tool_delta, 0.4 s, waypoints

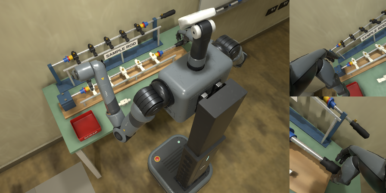R 213 1290 1275, 0 100 0, -52 0 86, 46, tips 16 16 124, 26 78 124, 6 78 125, -13 41 66. L -353 1019 741, 0 100 0, 61 0 -79, 96, tips 17 13 122, 29 -106 123, 6 -107 125, -18 -107 121. Base. Camera 1390, -4 85 53, 100 4 0

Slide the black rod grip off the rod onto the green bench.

R500500510500500500468t500516500i499486500m500485500r500500500 L500500500 B500500500
